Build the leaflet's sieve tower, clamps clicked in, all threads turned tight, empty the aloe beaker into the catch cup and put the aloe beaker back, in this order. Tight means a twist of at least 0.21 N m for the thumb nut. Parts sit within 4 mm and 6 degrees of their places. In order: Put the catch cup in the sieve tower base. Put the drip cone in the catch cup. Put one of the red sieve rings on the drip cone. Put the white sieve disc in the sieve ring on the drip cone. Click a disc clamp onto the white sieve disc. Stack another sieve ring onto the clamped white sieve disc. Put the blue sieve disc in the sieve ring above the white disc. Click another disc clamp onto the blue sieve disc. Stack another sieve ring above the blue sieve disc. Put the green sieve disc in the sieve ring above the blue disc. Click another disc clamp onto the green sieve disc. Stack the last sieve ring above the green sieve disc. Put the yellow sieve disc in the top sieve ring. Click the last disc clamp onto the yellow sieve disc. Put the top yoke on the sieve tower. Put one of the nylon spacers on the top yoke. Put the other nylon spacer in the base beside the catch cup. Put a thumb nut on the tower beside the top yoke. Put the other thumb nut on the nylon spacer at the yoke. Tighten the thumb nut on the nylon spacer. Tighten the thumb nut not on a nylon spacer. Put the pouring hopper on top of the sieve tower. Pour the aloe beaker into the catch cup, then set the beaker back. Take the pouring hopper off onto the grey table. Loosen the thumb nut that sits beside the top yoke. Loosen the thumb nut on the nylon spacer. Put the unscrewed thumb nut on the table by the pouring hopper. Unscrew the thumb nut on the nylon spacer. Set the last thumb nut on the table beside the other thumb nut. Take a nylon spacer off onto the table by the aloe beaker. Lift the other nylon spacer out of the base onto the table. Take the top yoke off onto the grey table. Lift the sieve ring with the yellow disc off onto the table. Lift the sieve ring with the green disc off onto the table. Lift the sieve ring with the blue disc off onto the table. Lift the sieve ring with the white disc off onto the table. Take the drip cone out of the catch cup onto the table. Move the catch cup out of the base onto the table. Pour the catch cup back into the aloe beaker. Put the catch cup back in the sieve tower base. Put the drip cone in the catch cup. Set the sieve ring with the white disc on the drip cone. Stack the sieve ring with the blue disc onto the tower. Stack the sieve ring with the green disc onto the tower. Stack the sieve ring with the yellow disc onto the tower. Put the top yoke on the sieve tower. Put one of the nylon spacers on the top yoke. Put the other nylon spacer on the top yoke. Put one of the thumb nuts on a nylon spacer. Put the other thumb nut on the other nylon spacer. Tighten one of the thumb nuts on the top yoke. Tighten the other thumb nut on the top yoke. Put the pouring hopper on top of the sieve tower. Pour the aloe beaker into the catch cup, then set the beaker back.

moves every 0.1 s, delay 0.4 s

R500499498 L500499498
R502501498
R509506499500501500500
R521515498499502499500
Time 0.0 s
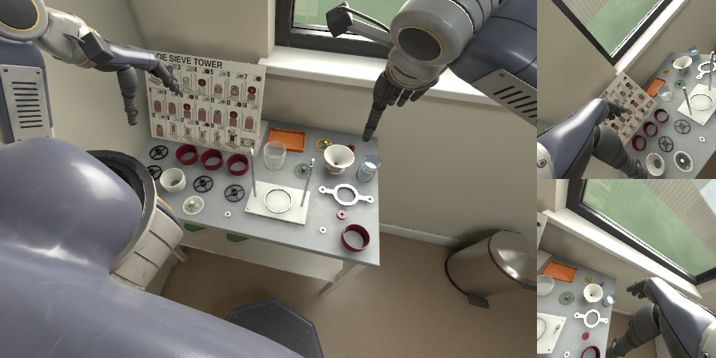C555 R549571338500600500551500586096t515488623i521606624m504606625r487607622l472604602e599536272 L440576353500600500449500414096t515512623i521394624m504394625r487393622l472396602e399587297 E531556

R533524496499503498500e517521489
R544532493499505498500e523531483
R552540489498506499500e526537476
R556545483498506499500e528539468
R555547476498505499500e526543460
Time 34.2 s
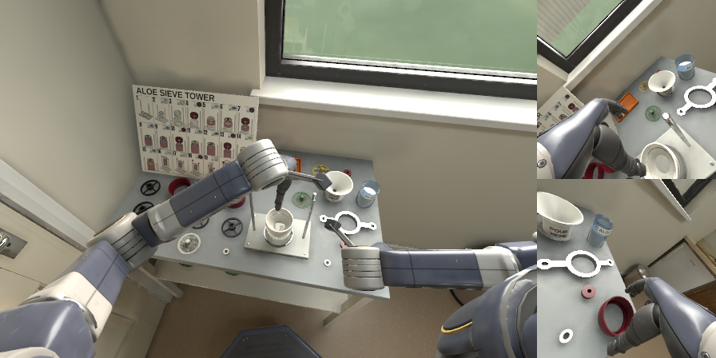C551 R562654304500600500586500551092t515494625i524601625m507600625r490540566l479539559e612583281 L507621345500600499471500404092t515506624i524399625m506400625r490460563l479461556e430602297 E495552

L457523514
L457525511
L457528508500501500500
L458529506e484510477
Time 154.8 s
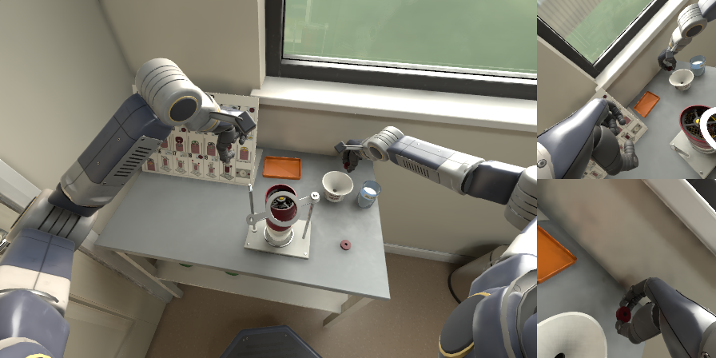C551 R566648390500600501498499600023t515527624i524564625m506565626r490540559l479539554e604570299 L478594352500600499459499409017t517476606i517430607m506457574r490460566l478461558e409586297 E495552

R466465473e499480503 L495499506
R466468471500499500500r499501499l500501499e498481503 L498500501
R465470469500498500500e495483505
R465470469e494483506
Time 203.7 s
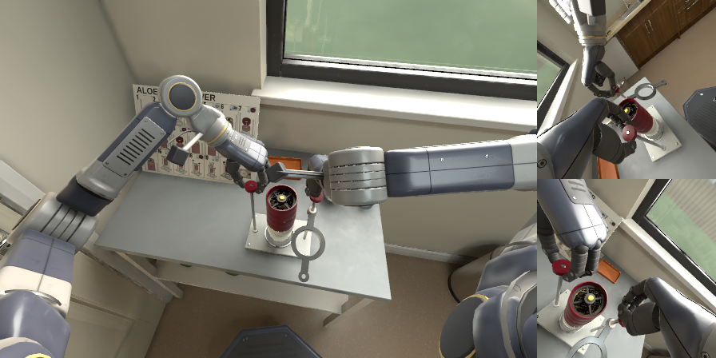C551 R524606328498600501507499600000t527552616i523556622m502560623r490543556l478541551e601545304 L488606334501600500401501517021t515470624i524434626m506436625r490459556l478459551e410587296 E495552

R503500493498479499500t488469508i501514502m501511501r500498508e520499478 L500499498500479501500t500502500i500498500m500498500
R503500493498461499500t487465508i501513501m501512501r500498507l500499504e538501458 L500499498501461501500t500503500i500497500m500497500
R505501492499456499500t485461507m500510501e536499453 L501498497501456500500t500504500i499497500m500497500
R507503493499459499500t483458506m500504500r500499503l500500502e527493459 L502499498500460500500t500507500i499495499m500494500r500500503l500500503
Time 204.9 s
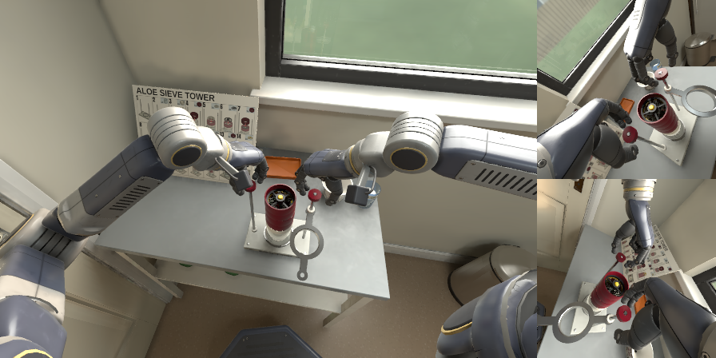C551 R525606328501600500416501554042t513516624i524573625m506573625r490540566l478539558e617545282 L487606335499600500439500421038t514479624i524426626m506426625r490460563l479461557e405591291 E495552

hold
Rt500504500i500496500m500495500 Lt500496500i500505500m500505500
R500500498t500508500i500492500m500492500 L499500498t500492500i500508500m500508500
Rt501514497i499494499m500493498r500500499l500500499 Lt501486497i499506499m500506498r500500499l501500499
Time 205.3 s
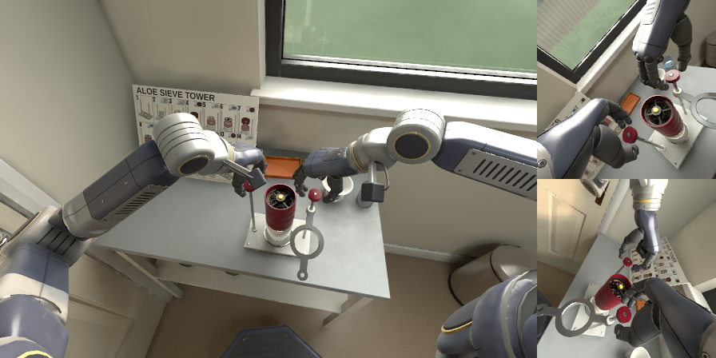C551 R524606328500600500410500544038t515520624i524573625m506573626r490540566l479539560e618550282 L487606335500600500448500415038t515479624i524427625m506426625r490460565l478461559e407592293 E495552

R500500498t500502500i500498500m500497500r500499500l500499500 Lt500498500i500503500m500503500r500500501l501500500
R500500499500500499500t500498500i500496500 L499500499t500497499i500503499m500502499
R499500499t501510498i500496499m500494498l500501500 Lt502478493i499513496m499511496r500500499l500500499
R499500499500503500500t503530489i498486496m499485494r500500498l500501498 L500500499500502500500t505459481i497522492m499520491r500500497l500500497
R500500498500512500500t506543479i497480492m499479490r500500497l501500497 L500499499500512500500t506453474i496526490m499522489
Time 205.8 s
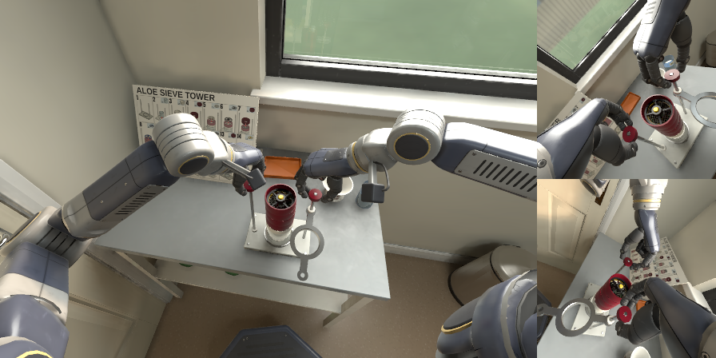C551 R524606328500600500410500544025t515526624i524567625m506567625r490540566l479539559e618550282 L487606334500600500448500415026t515473624i524433625m506433625r490460565l478461559e407592292 E495552

R499499499500521500500r500500497l501500497 L500499499500522500500r500500497l501499497
R499499500500526500500t507544477i497479492m499477489r500500497 L500499499500526500500i496526490m499521490r500500497
R500499500500527500500t508545474i497480491m499476487r500500497l501500498 L500499499500526500500i497527489l501499498
R501499501500527500500t511543476i497482492m499476488r500500497l500500498 L500499500500526500500t503457476m502519491r500500497l500500498
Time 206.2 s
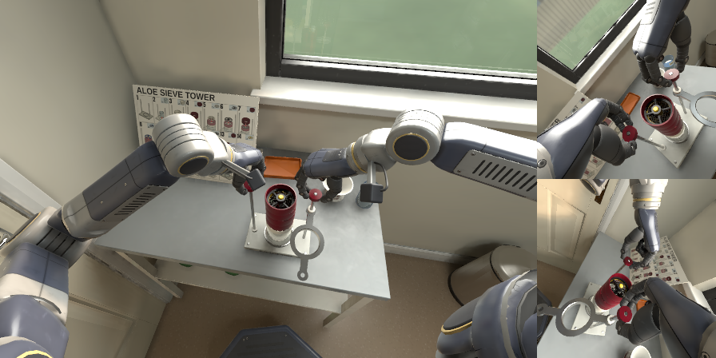C551 R525606327500600499411500546022t515527624i524564625m506566625r490540566l479539559e618550282 L487606334500600500447500415021t515471623i524434625m506436624r490460565l479461558e407592292 E495552

R501499502500527499500t513539480i497487494m502478489r500500497l500500498 L501499500500526500500t501460479m505513494l500500498e498494502
R501499502500527499500t514534484i496488495m506481491r500500497l500500498 L502499499500527500500t498465483i492522492m505510495r500500497l500500498
R501499501501527500500t515531486i496489496m504482492l500501498 L503499497500528500500t495471488i490518494m502507497r500499497l500499498
R501499500501528500500t516529488i497490496m501484493r500501498l500501498e481497527 L502499496500527500500t492478492i491515496m502504499
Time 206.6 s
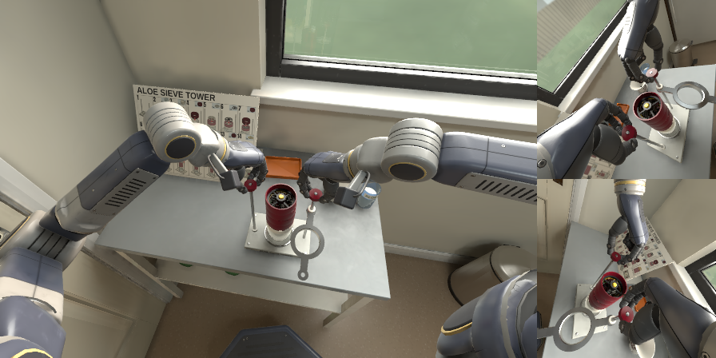C551 R524606327500600499432500573019t509530623i524560624m503567625r490539562l479539556e617544284 L487606335500600500421500439017t519469623i523433625m500442622r490460561l479460555e404592291 E495552

R501499500500528500500t518526490i497491497m500485494 L502499495500527500500t490483494i494514496m502501500l500499499
R501499499500528499500t521525491i497492497m499486494l500501499 L502500495500528500500t488486495i495513496m502501499r499499499l500499499
R500499498500525500500t521523492m499488495r499501499 L501500497500525500500t487487496i497511497
R498499498499515500500t521522492i497489496m499490496l500501499 L500500497500516500500t488480493i498515495m501506497r499499499
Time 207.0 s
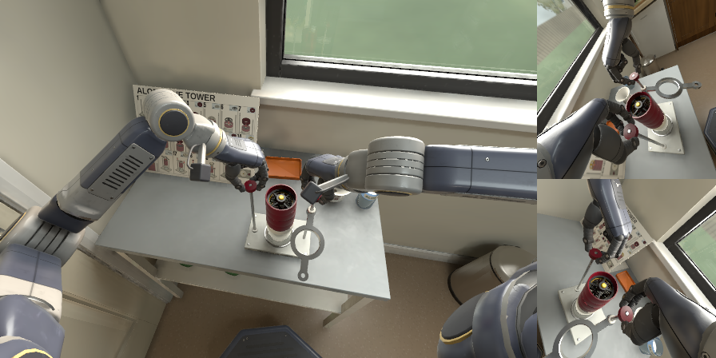C551 R524607327500600500465500593018t505530622i524561624m506566625r491539559l479540553e612543291 L487606335500600500404500474017t523469623i527433626m504441623r491459558l479460552e405590292 E495552

Rt521525490i498486495m499491496r500501499 Lt496472489i498519494m501507497r500499499
R494498497500501500500t520529487i498483494m500493497r500502499 Lt503471488i498520493m500506497
Rt520532485i498481493m500492496 L498499494t506469487i498523492m500508497r500499500
Rt520533484m500492496
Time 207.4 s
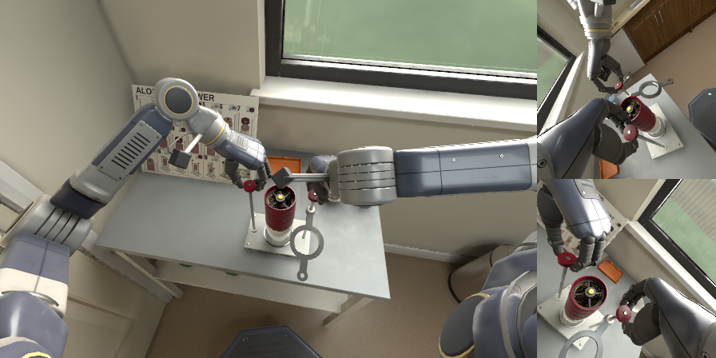C551 R525606328500600500503500600017t506531622i523564624m507563623r490540557l478541552e602542302 L487606335500600500401500511021t517471624i523433626m506439624r490458556l478458551e408587296 E495552

Rt515524491i497486495m499494498 Lt505478492i498516495m500505498
Rt505507499i498496499m500498500 Lt502494499i498504499m500501500
R493497497500495500500t500499500i499501500m500501500r500499500e502497497 L497498493499496501500t504506502i499498500m500497500e497497499
R494498497499477500500t501498500i500502500m500503500e521498478 L496498493499478501500t504507501i499496500m500496500e489502491
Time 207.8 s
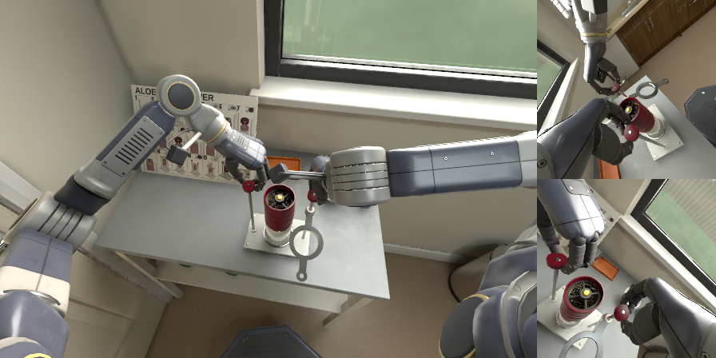C551 R525606327500600500508500600015t508532622i524564624m506559622r490542556l478542551e600542303 L487606335501600501401500516015t509468623i524434625m506442623r490457556l478458551e408587296 E495552

R494498497499459501500t502497500i500504500m500504500e536502459 L497499494500460501500t504507501i499496500m500495500e485508485
R495498496500455501500t502496500i500505500m500505500r500500501e534504456 L498499495500456500500t503506501i499496500m500495500r500501500e487509485
R498498497501459501500t506492501i500507500m501508501r500498503l500499501e524502463 L499499496500459500500t505509501i500494500m501490500r500501502l500501501
R498499498500462501500t507492501i500504500m501509501r500499506l500498505 L499500498500462500500t505507501i501497500m501490500r500502506l501502505
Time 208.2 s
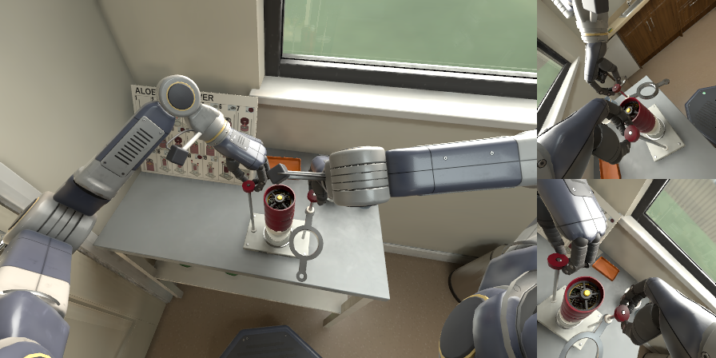C551 R525606327500600500505500600017t506531622i524565625m506560623r490542556l478542551e600541302 L487606335501600501401500513013t505466622i524434625m506442623r490457556l478458551e407586296 E495552

R499500500500464501500t506495502i500502501m501508502r500499504 L499500500500463500500m501490501r500500505l500502504
R500499501501465501500m500504501r500500503 L500500500500464500500t502502501m500497501r500501503l501502504
R500499501501469501500m500500501r500500502l501499503e505528498 L501499500501469500500t502501501r500500502l500501505
R500499499500482500500m500498500l501499503 L500499499501482500500r500500502
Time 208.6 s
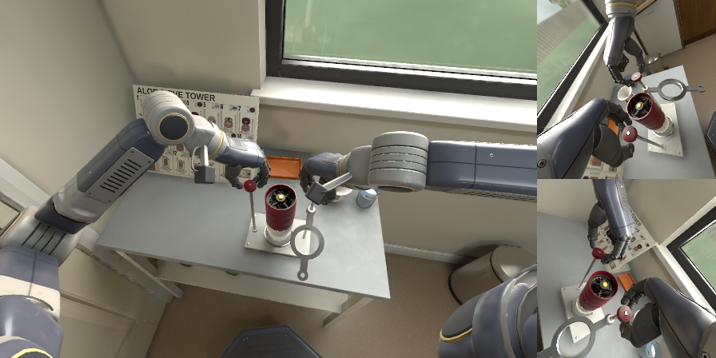C551 R524606328501600499448501585029t508525622i524571625m506568624r490541557l478541551e614541287 L487606334500600500410500456029t510475623i523428626m506433624r490458556l478458551e403589291 E495552

R500500498500494500500t501500500r500500502 Lm500501500r500500503
Rr500500502
R499499498r500500502l500500501 Lr500500502
Rr500500502 Lr500500502
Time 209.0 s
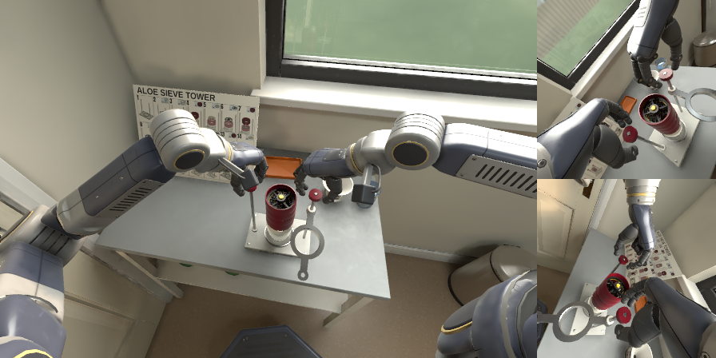C551 R524606328500600500413500549039t514520624i524573626m506575625r490540562l478539556e617548282 L487606335500600500444500417039t514480624i524427625m506425625r490459562l479461556e405590292 E495552

Rt500502500i500497500m500498500l500501501 Lt500497500i500502500m500501501r500501502
R500500498t500510500i500494500m500490500 Lt500489500i500511500m500509501r500501501
R500501497t500511500i500494500m500490500 L499500499t500491498i499504499m500503499
Rt500505500i500494500m500495500 L499501498t500498500i500502500m500502500
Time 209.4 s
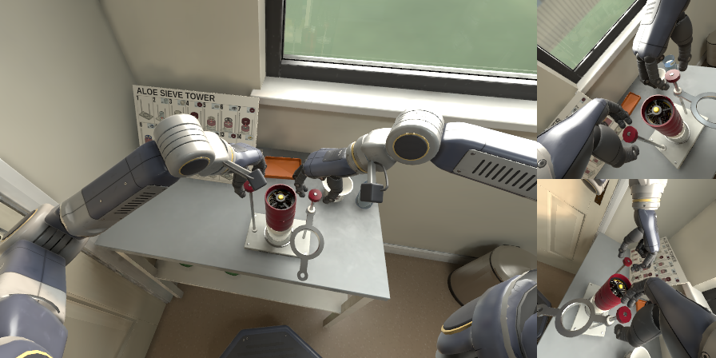C551 R524606328500600500410500545038t515520624i524573626m506573625r490540565l479538559e618550282 L487606335500600500448500415039t515480625i524427625m506426625r490459565l478461559e406590293 E495552

Rt500502499i500498499m500498499 Lt500500499i500501500m500506500
R499500498t503522492i498489496m499488494r500501498l500500498 Lt502480494i499512497m500511497r500500498l501500499
Rt505540481i497481492m499479490r500500497 Lt504461483i497522493m499520491r500500497l501500497
R499499498500507500500t507547474i497477490m499475487l501500497 L500499499500508500500t507451472i496527488m499522487
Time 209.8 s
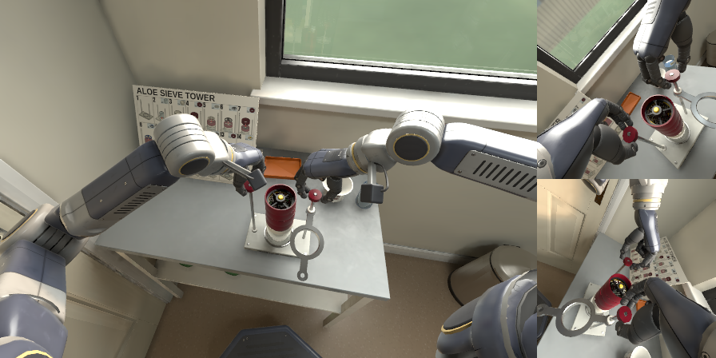C551 R524606327500600500411500545026t515526625i524568626m506567626r490540566l479539559e618550282 L487606335500600500448500415026t515474625i524433626m506432626r490460566l478461559e406590293 E495552

R499499499500518500500t505539481i498482493m499479490r500500497 L499498499500519500500t507452473i496526489m499521489r500500497l501500497
R499499500500525499500t503533486i498485495m501481492r500500497l501501498 L500498499500525500500r500500497l501499497
R499499501500527499500t504536483i497486495m504479491l501500498 L502499497500527499500t502453474i494525490m494519490
R500499500501527500500t507538482m501478490r500500497l500500498 L502499496500528499500t498458479i494522492m495516493r500500497l500500498
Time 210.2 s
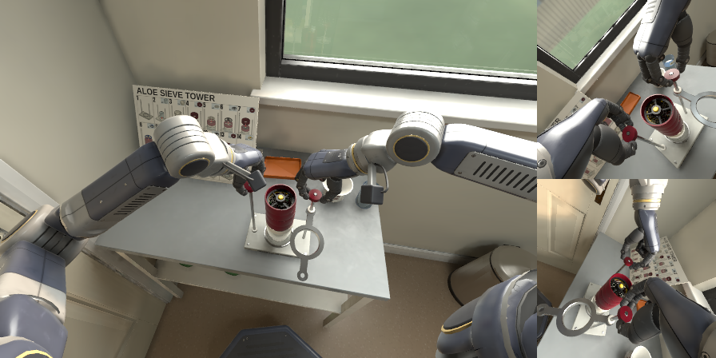C551 R524607327500600499411500545021t515529624i523564624m506566625r490540564l478539558e618550282 L487607334500600500448500415021t515472624i524435625m506436624r490460565l479461558e406590292 E495552

R501499500501527500500t509537483i497488496m500480491l500500498 L502498496500528500500t494465484i495519493m497511495r500500497l500500498e497495502
R501500502500527500500t511533486i498491497m500480491r500500497l500500498 L502499498500527500500t492472488i496517494m502507497l500500498e500493505
R501500502500528500500t514528490i498494498m500482493l500501498 L502499498500528500500t489478492i496516496m501505498r500499498l500499498
R502499502500528499500t516524492i498497499m499483494r499501498l500501498e481497528 L502499497500528500500t487482494i497514496m502503499
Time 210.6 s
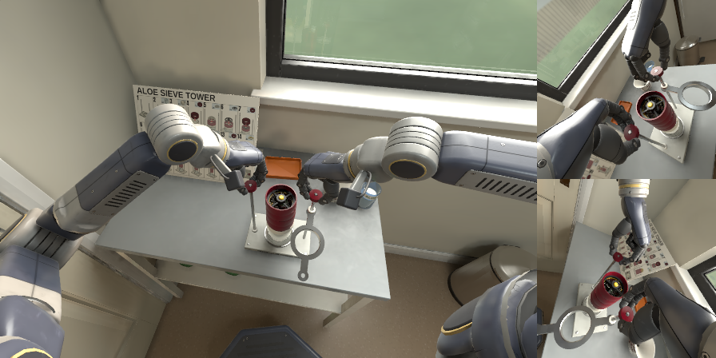C551 R524607327501600499429501570019t511529624i524560624m506567625r490540561l479540555e617543283 L487607335499600500424500435019t523471624i527435625m508439623r490460561l479460555e404590290 E495552

R503499503500528499500t518521494i498500500m499485495 L503499496499528500500t490484494i498515496m501501499r500499498l500499499
R503499501500528500500t519518495m500487495l500501499e474496529 L503499494499528500500t491486495i498515496m501499500r499499499l500499499
R502499500501528499500t520518495i499498499m499486495r500501499l500501499 L503499493499528500500t499488496i498518494
R504499500501521498500t509518494m499485494 L502499493500520500500t505486496i498520494m501501500r499498499
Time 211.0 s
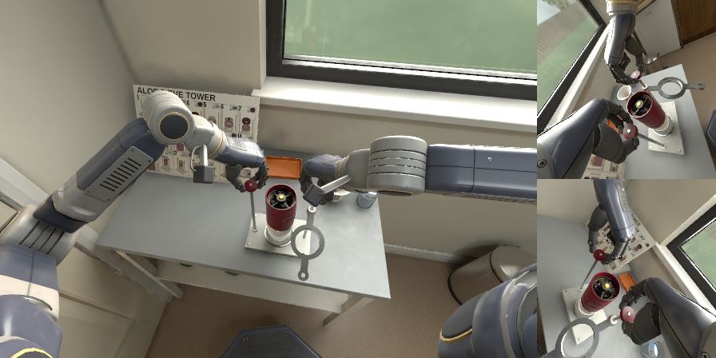C551 R524606327499600499461500592018t504531622i524558623m506569626r491540558l479540553e612542291 L487606335500600501405500469018t521468623i525431626m505440624r490460558l479460552e404588292 E495552

Rt499516493i499496498m498481491r500502499 L501499493t506478492i498524492m501506498l500499500
Rt494515494i499494498m498485494 L500499492499504501500t505475489i497524491m500506497
R506499496t494514494i499494498 Lt504476490i497524492m500504498
Rt494512495i499492498m499484494 Lt505476491i497522494m500504499
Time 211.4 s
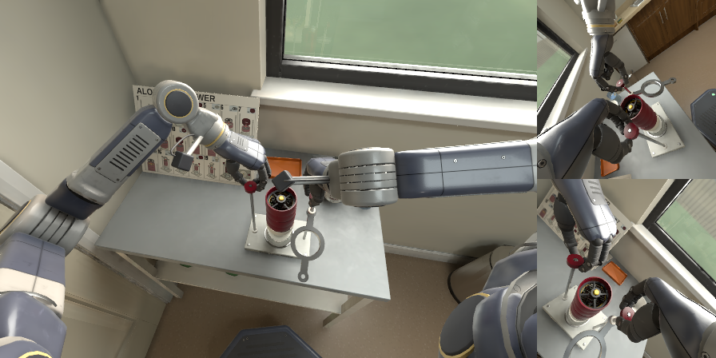C551 R523607327499600500499500600013t522535622i523558624m507567626r490541557l478541551e602542302 L487607335500600501400500508015t510465622i523431626m505440623r490459557l478459551e408586295 E495552

Rt495511496 Lt505480493i498522493
Rt494506498i500496499m499488495r500500501l500500501 Lt503491497i499510497m500502499
R506499495499501499500t491492503i501506501m499498498r500499502 L501498492499501502500t500500499i500500499m500500499
R506499495499488499500t490478505i501515502m499507500r500498505l501497505 L500498492499488502500t500502499i500498499m500499499
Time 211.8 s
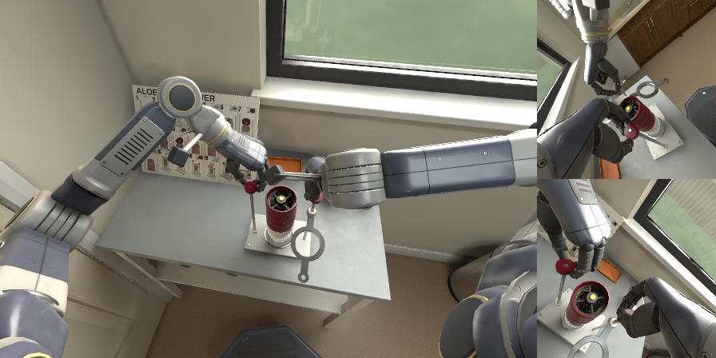C551 R523607327499600500506500600000t525546619i522557623m507564625r490543556l478542551e600542304 L488607335501600501401501515014t511465622i523431626m506442623r490457556l478458551e409586295 E495552

R506499496499470499500t489475505i501516502m499509500r500498508l501498505e533499465 L500499492500470501500t500502500i500498500m500497500
R507499495500460499500t487471504m499510500r500499507e537500455 L501499493500460500500t500503500i500497500m500497499e484508485
R507500494500457499500t484468504m499505500l500500502e532502456 L502498494499458500500t502510501i500494500m500491500r500502502l500501501
R505500498501459500500t486476500m500501500r500500502l500500502e523503465 L502499496499460500500t504512502i501496500m501489501r500501504l501502505
R501500501501462501500t498498500m500499500 L501500499500462500500t506512502i501500500m501489501l500501503
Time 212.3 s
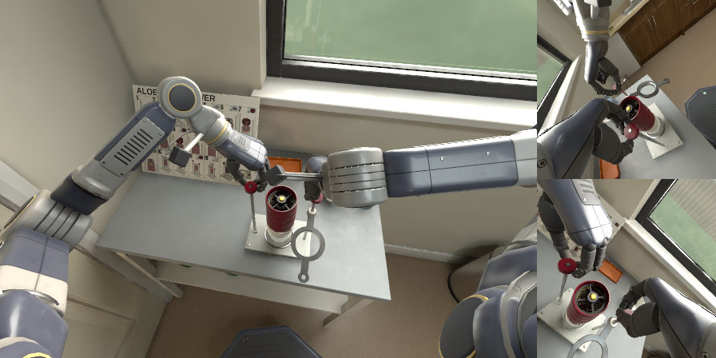C551 R523607327499600500499500600005t525544620i523562624m507566625r490542558l478541553e602542302 L488607334500600500400500508018t510467622i523429626m505440624r490457556l478458551e408586295 E495552

R499500503500467501500t503507500r500500501l500500502 L499500502500467500500t504505501m501495501r500501506l501502505
R499499502500481501500 L499500501500481500500t501500500m500500501l500501504
R499499500t503506500 L499500499500493500500i500501500r500501505
R499499498501499500500 Lr500500502
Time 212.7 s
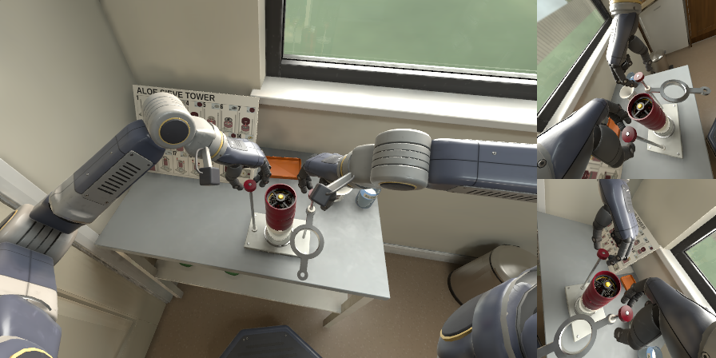C551 R524606327501600499443501582046t511513624i524573626m506574625r490540565l478540557e614541287 L487606334500600500413500451034t512476623i523424626m505430624r490459558l478459552e402588292 E495552

Lr500500502l501500501
Ll501500501
Ri500499500m500499500 Li500502500m500501500
R500500499t500508500i500490500m500491500 Lt500491500i500510500m500510500
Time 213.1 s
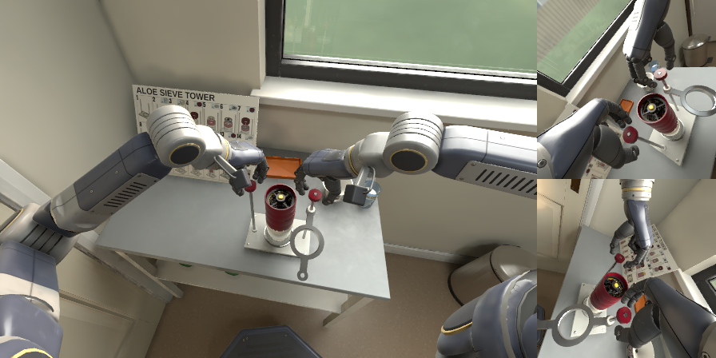C551 R524606328500600499421501561039t514519624i524573626m506574625r490540566l478540559e617544282 L487606334500600500433500426039t515480624i524426626m506426625r490460564l478461558e403588291 E495552

R501500498t501506499i499496499m500497499 L499500499t501494499i500504499m500503499
R501500497t502523494i498488497m500489496r500500498l501500499 Lt502477494i499512497m500511496r500500498l500500498
Rt500498500i500496500m500495500r500499500l501499501 L499500498t500502500i500505500m500505500r501500500l500500501
Rt500498501i501502501m500501501r500500501 Lt501483496i499511498m500510498r500500499l500500499
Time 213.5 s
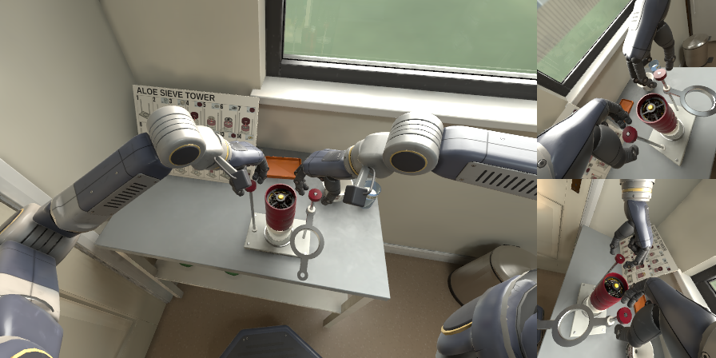C551 R524606328500600500420500561038t515520624i524573626m506573625r490540566l478540559e617544283 L487606334500600500433500426038t515480624i524427626m506427626r490460566l479461559e403588292 E495552

Rt502517495i499493498m499492498r500500499l500500499 Lt504466485i497520493m499517493r500500497l500500498
R500500498500507500500t505538483i498483493m499483492r500500497l500500497 L500500499500507500500t507452474i496526489m499522488l501500497
R500500498500517500500t504538483l501500497 L500500498500518500500t506456477i496524490m499519490
R499500499500524499500t504534486i498483494m500482492r500500497l501501497e493495512 L500500498500525500500t505462483i497522492m500516493r500500497l501499498
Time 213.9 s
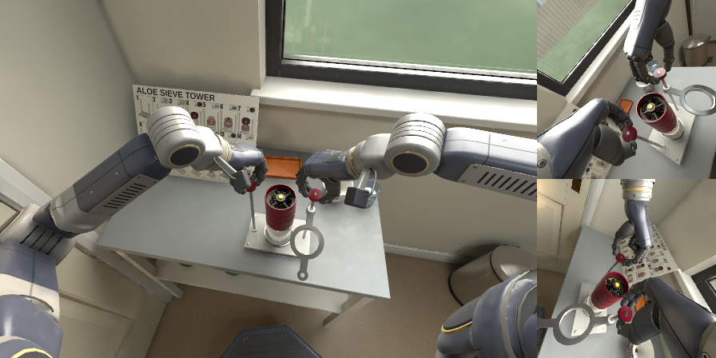C551 R524606327500600500421500561023t515528623i523565625m506567624r490540565l479539559e617544282 L487606334500600500433500426023t515472623i524433625m506434624r490460565l479461558e403588292 E495552

R499499500500527499500t506537482i497483493m499478490r500500497e492506518 L501500498500527500500t504463483l501499498
R500499501500527500500t510542478i496482493m499475488l500500498 L501500498500527500500t502464483i497524491r500500497l500500498
R501500500500527501500t513545475i496481492m498474487r500500497l500500498 L502500496500528500500t498465484i496523492m500513494r500499497l500500498
R501499500500527500500t514543477i496483493m497476488l500500498 L502500495500528500500t494470488i496520493m500508496l500500498
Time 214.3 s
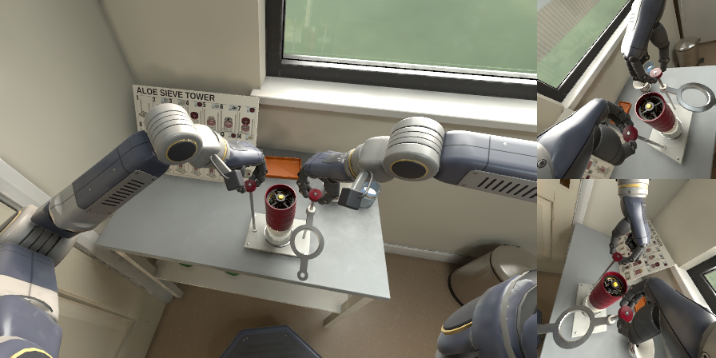C551 R524606327500600500428500570020t514530623i524563624m506567625r490540563l479539557e617542283 L487606335500600500424500435020t516471623i524435625m506438624r490460562l479461556e402588291 E495552

R501499500500528500500t516540480i496486495m493477490r500501497l500501498 L501500494500528500500t490475490i498518494m500505498r500499498l500499498
R502499501500528500500t519535484i497489496m497481492l500501498e475496530 L501500494499529500500t487479492i499517495m500502499r500499498l500499498e509492511
R503499501500528499500t522531487i497492497m497483493 L501500495499529501500t486482493i499515495e510490512
R504499501500521498500t522527490i498495498m496484493r499501498 L501500495500522501500t485482493i499518494m501505497r499499499l500499499e509493510
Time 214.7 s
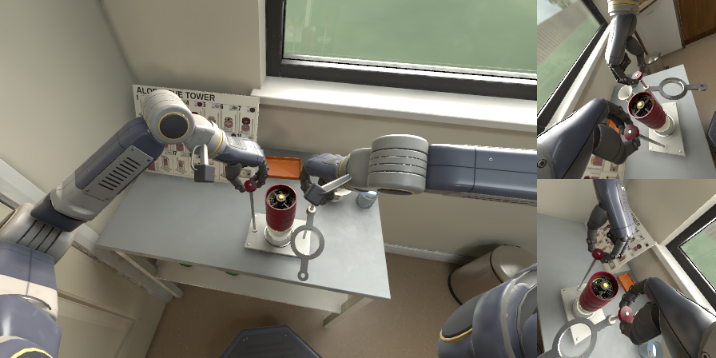C551 R524606327500600500460500592019t507530623i525560624m512567624r490540560l479540554e613544290 L487606335500600501405500468018t524470623i523433626m506441623r490460559l479460554e403587292 E495552

R506500501500511498500t513521492i498499499m497485494l500501499 Lt486479492i498521493m501507497r499499499
Rt494511496i499496499m499485495 Lt495477491i498524492m501508496r499498499
Rt491503500m500490497r500502499 Lt504477491i497526491m500508497
Rt493500501i500495499m500494498 Lt509483494r500499500
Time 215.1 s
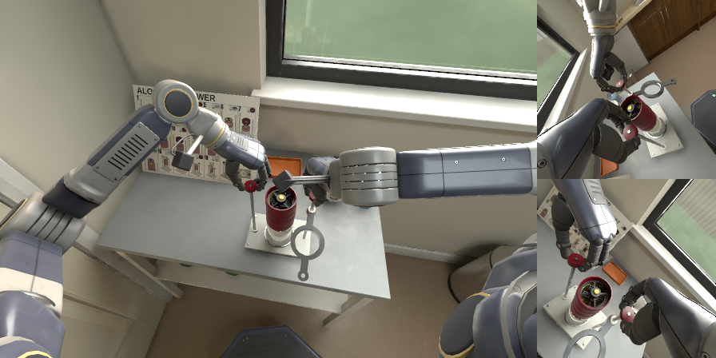C551 R523606327499600500498500600016t512532623i524557623m508569625r490541558l479541552e603544302 L487606335500600501400500507019t524469623i524431626m505439624r490459557l478459551e407585296 E495552

Rt493498502i500499500 Lt511481494i496525491m500507498
Rt493485507i500510503m500501501r500498504l501499501 Lt512481493i495523492
Rt489469510i501529505m500518503r500495527l503493514 L497499492499502501500t511478491i495521493m500508496
Rt489453509i500542502m499534503r497520559l502500540
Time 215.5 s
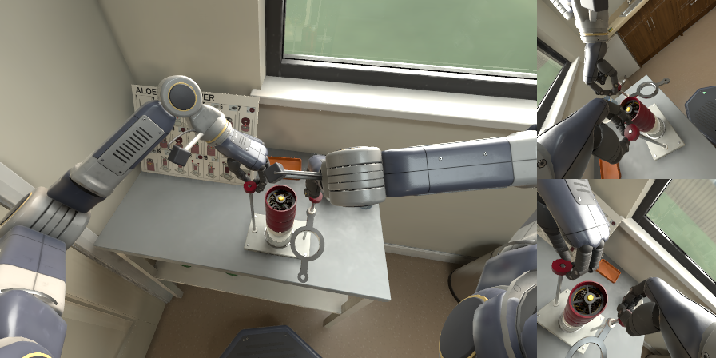C551 R523606328499600501507499600000t528550617i522556623m506562624r490542556l478542551e599543304 L488606335500600501401500515008t505462620i525434625m506444622r490457556l478458551e407584296 E495552

Rt488444505i498538498m498538500r494558561l497532555 Lt511476490i497523493m499510495
Ri498523496m498527499r497569538l487566537
Rt487448501m499514498l491563512 L498499491
R502505485497498499500t485445498r502518498l499534497 Lt511476490i496525491m500509496
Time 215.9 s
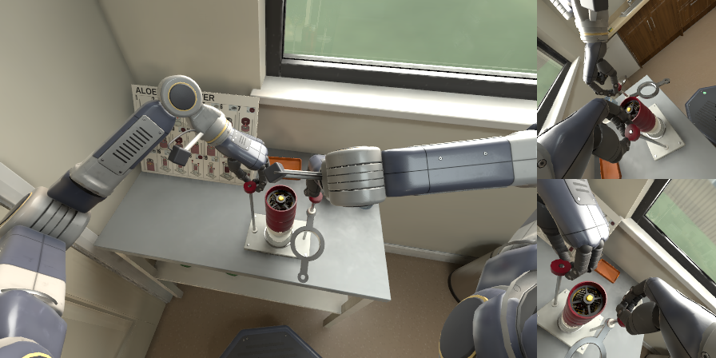C551 R523606328499600501508499600003t529548619i523567626m506565625r490539562l479539554e599543304 L488606335501600501401501515007t506462621i524434626m506445623r490457556l478458551e407584296 E495552

R501503489t485458493r501506499l502510496
Rt495488496m500501500 Lt512480492i497522493m501507497
Rt499501500l501504498 Lt511486496i499516495m500503499
R497492498t502506502 Lt505493498i500508498m500501499
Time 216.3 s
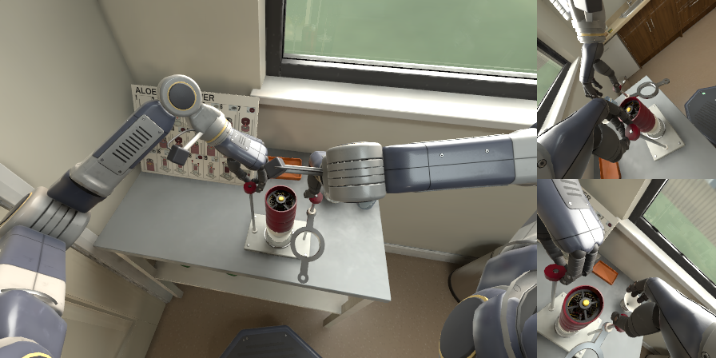C551 R524605328499600501509499600068t527522626i521605624m504604626r486601623l471592607e600543303 L488606334501600500401501515006t506461621i524434627m505447622r490457556l478458551e407584295 E495552

R498480497 L497499491t499500500i499500500m499500500
R501475499t501502501 Lt499501500i499499500m500499500
R505479503e509501492 L497499492t500502500i499498500m500498500
R513490512500499500500e515516487 L497497493t501503500i499497499m500497499
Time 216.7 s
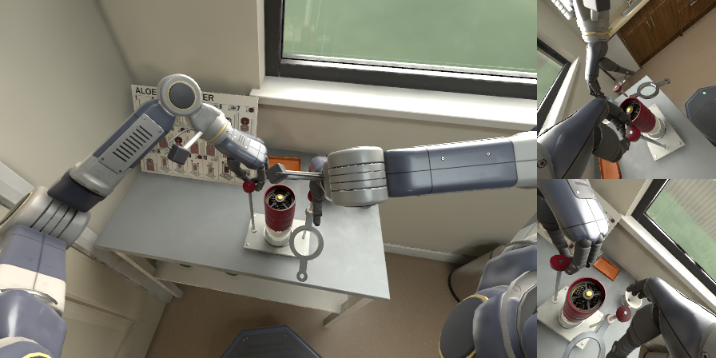C551 R524606327500600500508500600096t514483621i521605624m504606625r487607622l472602603e599543304 L487606335501600501401501515006t506462622i524435627m506447623r490457556l478458551e407584296 E495552

R522501521500498500500 L498495493t504510501i499494499m500489500r500502502l500501502
R527512527500498500500 L499488493t507517502i500489498m501480500r500502504l500501503
R527522529500498500500 L500477495t508515502i501490498m501478500r500502507l501502506
R523531529500498500500e511519486 L498477507i501497499m502485500
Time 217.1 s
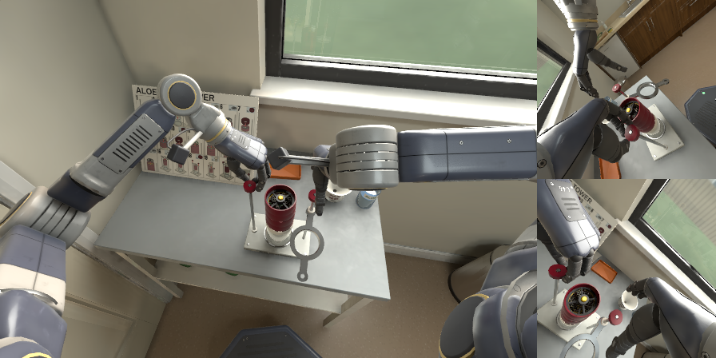C551 R525598328500600500507500600096t515488623i521605624m504606626r487607622l472604602e602541301 L487606335500600501401500515011t504464622i523431627m505444624r490457556l478458551e407584297 E495552

R518537529501498499500e505520494 L496485522t504504501i501502500m501497501r500500503l500500503
R514541528501498499500e502522497 L493497537m501503501r500500502l500500502e506491506
R513542526500498500500e501523498 L490507546m500505501r500500502l500500502e515487512
R514542523500498500500e499522498 L488514547i500501500l501501502e518490512
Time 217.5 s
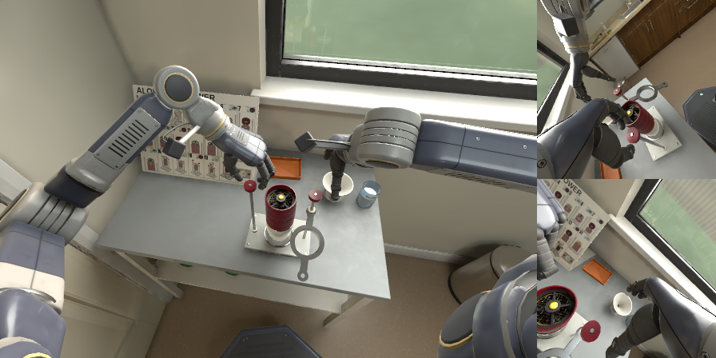C551 R536603340500600499504501600096t515488623i521605624m504606626r487607622l472604602e611550293 L487601334500600500401500516040t510478623i523421625m505425624r490459560l478460554e407581299 E495552

R514541522501498500500e498522500 L487519543t501500500m500501500r500500502e519491511
R513540521501498500500e496520502 L488518534
R512538520500498500500 L490512523r500501501
R510531515 L494507512
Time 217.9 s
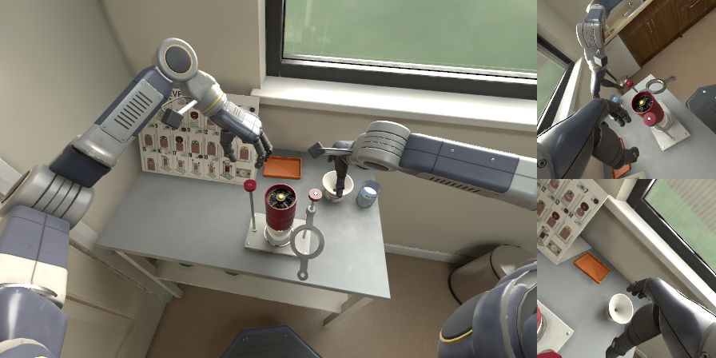C551 R543620353500600498501502600096t515488623i521605624m504606626r487607622l472604602e613559290 L484598349500600499401500516045t514482624i524423625m506422625r490459564l478460558e412575303 E495552

R507521510
R503510505
R500503501501500500500
hold
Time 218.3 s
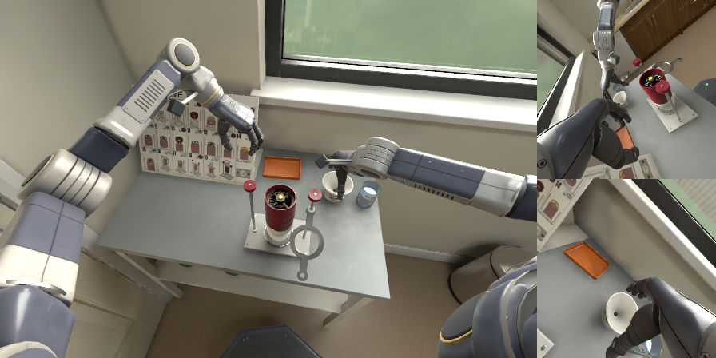C551 R549638363500600498498502600096t515488623i521605624m504606626r487607622l472604602e612567290 L479606364500600499401500516044t515482624i524423625m506424625r490459566l479461559e419572307 E495552

hold
hold
hold
hold
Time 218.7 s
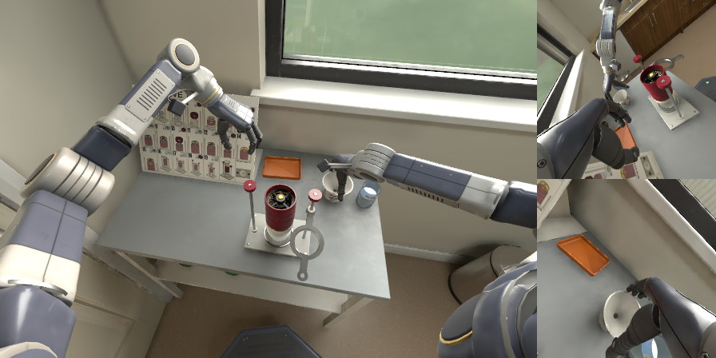C551 R551644366500600498498502600096t515488623i521605624m504606626r487607622l472604602e611571291 L479606366500600500401500516044t515482624i524423625m506424625r490460566l479461559e419572308 E495552

R499498498
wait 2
R500500500
R499504504501501500500
R498508507
R499510505
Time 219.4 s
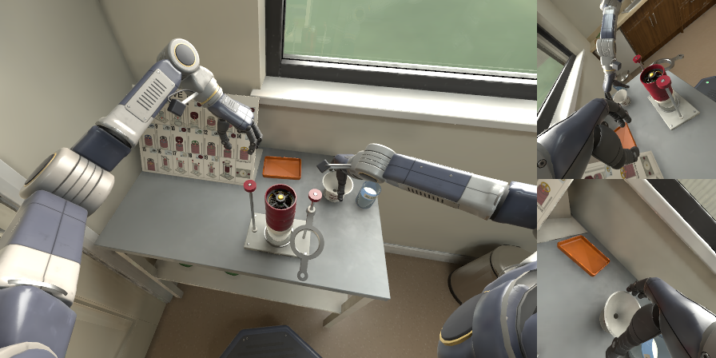C551 R551644366500600499498501600096t515488623i521605624m504606626r487607622l472604602e611571291 L479606366500600500401500516044t515482624i524423625m506424625r490460566l479461559e419572308 E495552

R500511502
R500507500
R499502498501500500500e498499503
R499499498e499498502
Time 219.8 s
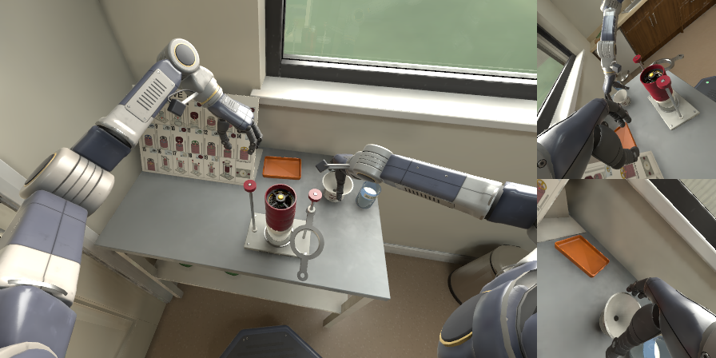C551 R551646368500600499499501600096t515488623i521605624m504606626r487607622l472604602e610573292 L479606366500600500401500516044t515482624i524423625m506424625r490460566l479461559e419572308 E495552

hold
Rt500507502i500493501m500496500r500495500l500497502
Rt500515502i500484501m500488500r500487500l501491505
R500500499
